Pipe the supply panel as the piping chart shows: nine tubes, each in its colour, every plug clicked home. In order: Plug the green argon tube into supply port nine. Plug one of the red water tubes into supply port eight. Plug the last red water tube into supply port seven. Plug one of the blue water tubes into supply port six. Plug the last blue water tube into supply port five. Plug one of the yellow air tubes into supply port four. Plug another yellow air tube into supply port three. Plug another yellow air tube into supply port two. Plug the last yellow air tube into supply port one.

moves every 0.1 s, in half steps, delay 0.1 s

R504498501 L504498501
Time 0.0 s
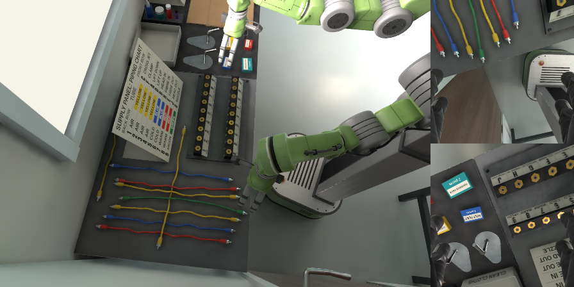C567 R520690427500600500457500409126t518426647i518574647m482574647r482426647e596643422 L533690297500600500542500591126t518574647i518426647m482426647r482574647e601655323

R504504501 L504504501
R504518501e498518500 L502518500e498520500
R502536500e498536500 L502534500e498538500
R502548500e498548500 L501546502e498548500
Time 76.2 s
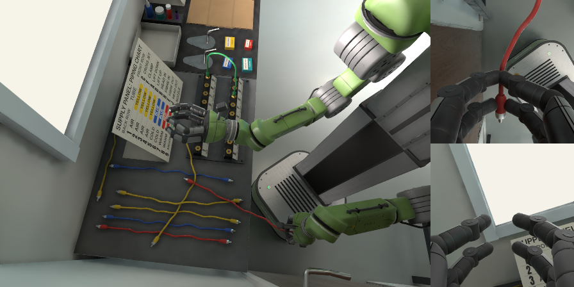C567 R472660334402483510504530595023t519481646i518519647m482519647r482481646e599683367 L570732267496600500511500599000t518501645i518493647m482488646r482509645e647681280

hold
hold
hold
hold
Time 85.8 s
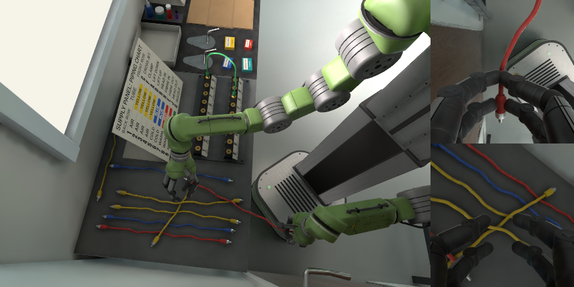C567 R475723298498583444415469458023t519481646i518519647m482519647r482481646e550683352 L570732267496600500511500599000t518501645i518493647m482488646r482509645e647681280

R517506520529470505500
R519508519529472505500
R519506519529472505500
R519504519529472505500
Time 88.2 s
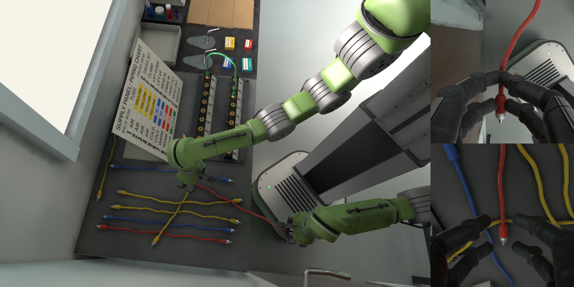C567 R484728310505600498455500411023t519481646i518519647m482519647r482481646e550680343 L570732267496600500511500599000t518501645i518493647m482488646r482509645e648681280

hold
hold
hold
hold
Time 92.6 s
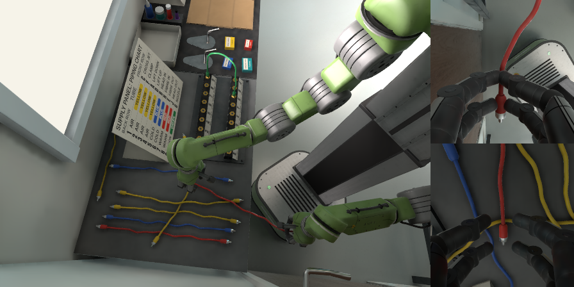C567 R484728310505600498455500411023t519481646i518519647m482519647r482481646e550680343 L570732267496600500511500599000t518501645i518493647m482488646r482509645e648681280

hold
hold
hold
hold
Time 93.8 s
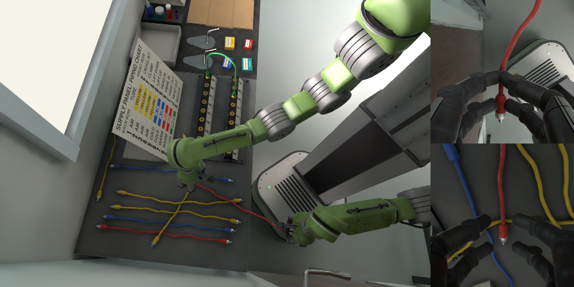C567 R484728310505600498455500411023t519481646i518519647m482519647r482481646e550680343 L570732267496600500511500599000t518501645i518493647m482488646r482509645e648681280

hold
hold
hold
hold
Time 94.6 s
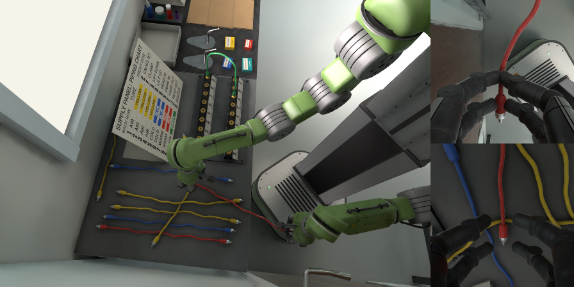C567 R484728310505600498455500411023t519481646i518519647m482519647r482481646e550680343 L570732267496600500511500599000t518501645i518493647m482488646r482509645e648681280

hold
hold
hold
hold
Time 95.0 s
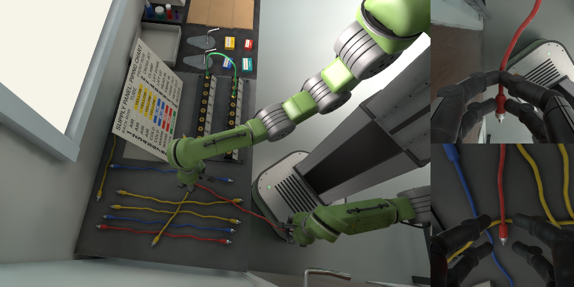C567 R484728310505600498455500411023t519481646i518519647m482519647r482481646e550680343 L570732267496600500511500599000t518501645i518493647m482488646r482509645e648681280

hold
hold
R500528500500498500500
R497554499
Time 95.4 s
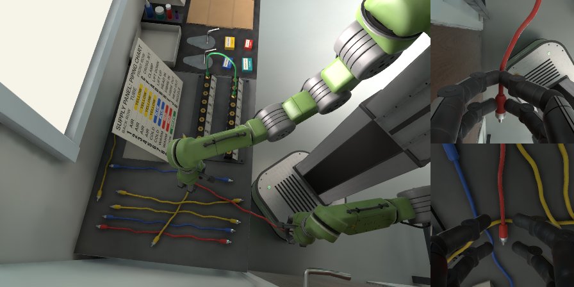C567 R484728310505600498455500411023t519481646i518519647m482519647r482481646e550680343 L570732267496600500511500599000t518501645i518493647m482488646r482509645e648681280

R498558501
R500544500
R503532501499500503500
R503522501
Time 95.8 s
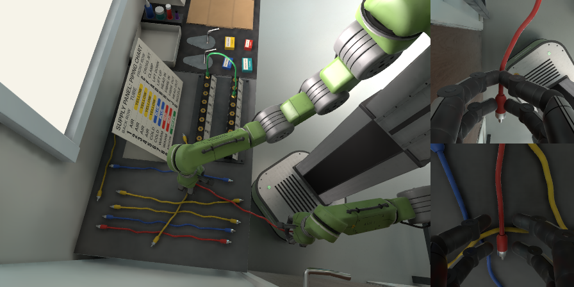C567 R484738310506600498455501411023t519481646i518519647m482519647r482481646e550683343 L570732267496600500511500599000t518501645i518493647m482488646r482509645e648681280

R503510501
Rt500504501i500494500m500496501r500504501
hold
Rt500505500m500496500
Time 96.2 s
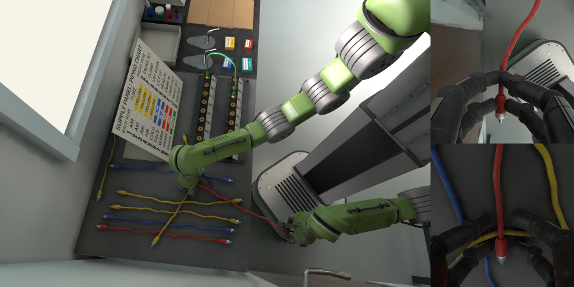C567 R484740310504600497455499410021t519481646i518519647m482518646r482481646e551684344 L570732267496600500511500599000t518501645i518493647m482488646r482509645e648681280

Rt500506500i500494500m500495500r500505500
Rt500506500i500494500m500495500r500505500
Rt500505500i500494500m500495500r500505500
Rt500506500i500494500m500499500r500500501
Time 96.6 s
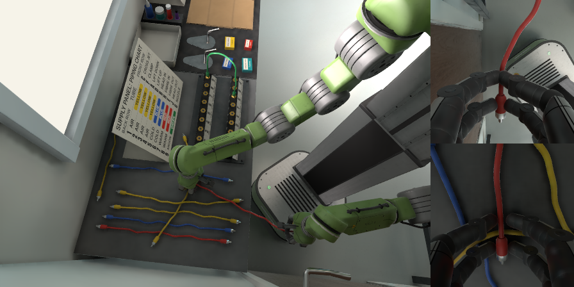C567 R483740310504600497455499411007t519489647i518511647m482514647r482485646e551684344 L570732267496600500511500599000t518501645i518493647m482488646r482509645e647681280

Rt500507499i500493499
Rt500507499i500493499
Rt500510495i500487494m500490496r500510496
Rt500523487i500468481m500471485r500529485
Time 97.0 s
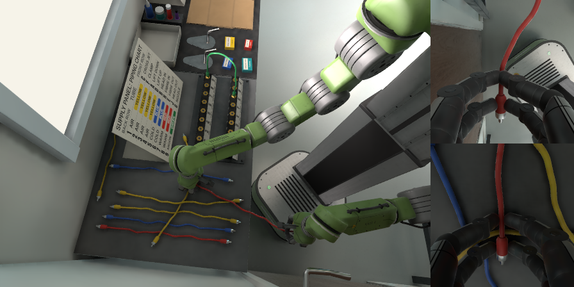C567 R483740310504600497455499411003t519490648i518510648m482513647r482486647e551684344 L570732267496600500511500599000t518501645i518493647m482488646r482509645e647681280

Rt500535476i500454464m500457469r500544470
Rt500538473i500451458m500454464r500546465
Ri500451459m500455465
Ri500452460m500456466r500545466
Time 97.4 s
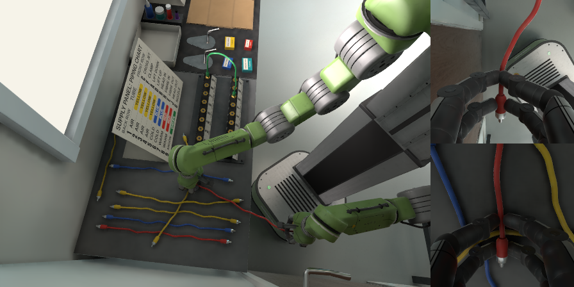C567 R483740310505600497455500410001t519491647i518508647m482510645r482489645e550684344 L570732267496600500511500599000t518501645i518493647m482488646r482509645e647681280

hold
hold
hold
Rm500463471r500537471
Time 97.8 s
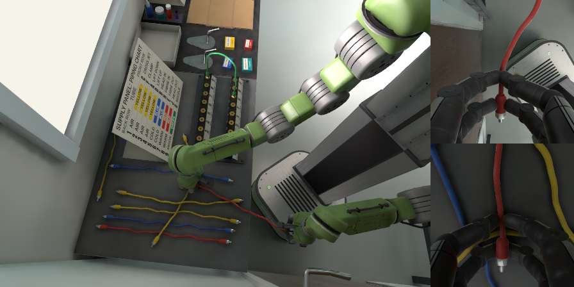C567 R483740310505600497455500410001t519491647i518508647m482504642r482495643e550684344 L570732267496600500511500599000t518501645i518493647m482488646r482509645e647681280

R504506501
R504500501
R504490501
R504476499t500537474i500452461m500463471
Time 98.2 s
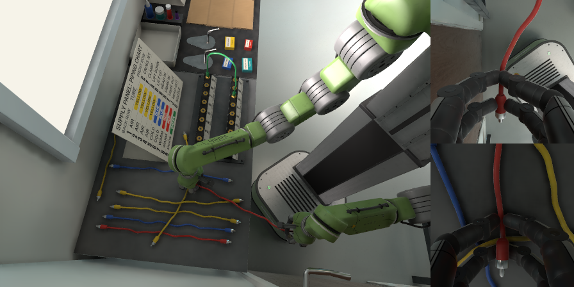C567 R484740310505600497456500410001t519491647i518508647m482504643r482495643e550684344 L570732267496600500511500599000t518501645i518493647m482488646r482509645e648681280

R502464499t500532480i500458470m500469479r500531479
R503460501t500526485i500465478m500477486r500523486
R503464501t500520490i500472485m500484492r500516492
hold
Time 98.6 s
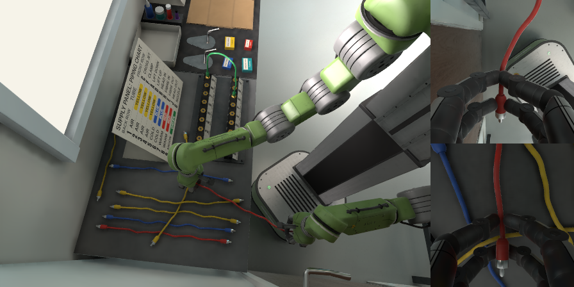C567 R484735310505600497455500410002t519491647i518509647m482504643r482495643e551682344 L570732267496600500511500599000t518501645i518493647m482488646r482509645e648681280

R502494499
hold
hold
hold
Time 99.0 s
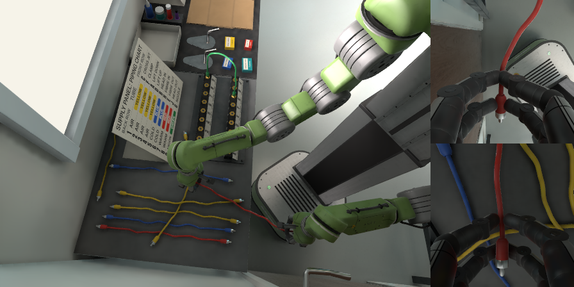C567 R484732310505600497455500410002t519491648i518509647m482505644r482494644e550681343 L570732267496600500511500599000t518501645i518493647m482488646r482509645e648681280

hold
Rt500520490i500474486m500484492r500515492
Rt500510494i500485492m500494497r500506497
Rt500497498i500502497m500507501r500493501
Rt500491499i500509499m500514503r500487503
Rt500490500i500511500
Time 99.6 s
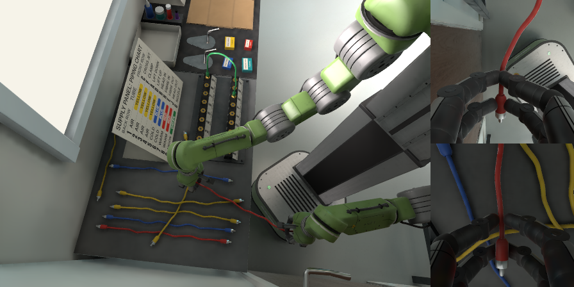C567 R484732310505600497455500410003t519490647i518509647m482505644r482493644e550681343 L570732267496600500511500599000t518501645i518493647m482488646r482509645e648681280

Rt500492501i500510501
Rt500497500i500504500r500497500
hold
R503494501t500501500i500499500
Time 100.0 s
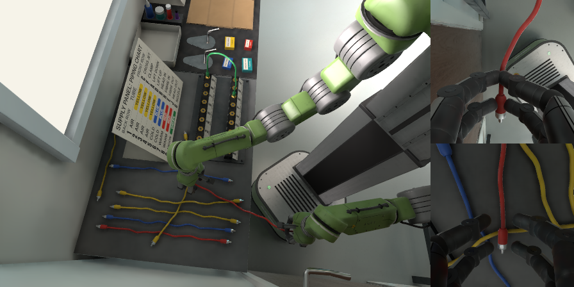C567 R484732310505600497455500410024t519480647i518520646m482518647r482482647e550681343 L570732267496600500511500599000t518501645i518493647m482488646r482509645e648681280

R503486501
R503478501
R502478499
R502480499
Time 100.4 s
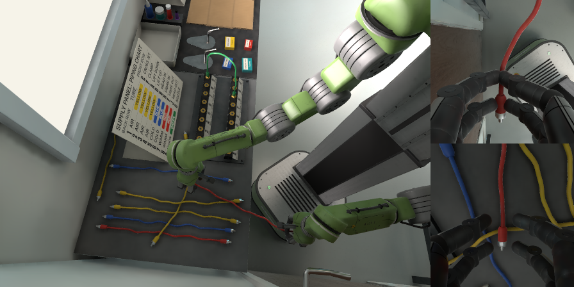C567 R484730310505600497455500411022t519481647i518519646m482519647r482481646e550680343 L570732267496600500511500599000t518501645i518493647m482488646r482509645e648681280

hold
hold
hold
hold
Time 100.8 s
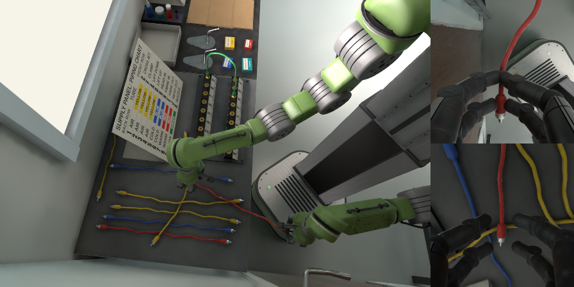C567 R484728310505600497455500411022t519481647i518519646m482519647r482481646e550679343 L570732267496600500511500599000t518501645i518493647m482488646r482509645e648681280

hold
hold
hold
hold
hold
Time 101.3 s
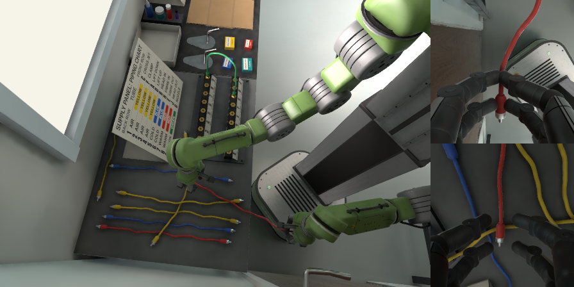C567 R484728310505600497455500410022t519481647i518519646m482519647r482481646e550679343 L570732267496600500511500599000t518501645i518493647m482488646r482509645e648681280

hold
hold
hold
hold
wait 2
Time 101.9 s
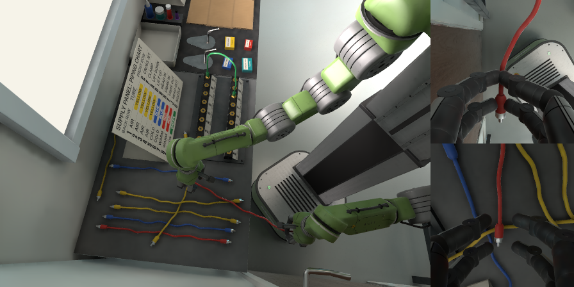C567 R484728310505600497455500410022t519481647i518519646m482519647r482481646e550679343 L570732267496600500511500599000t518501645i518493647m482488646r482509645e648681280

hold
hold
hold
hold
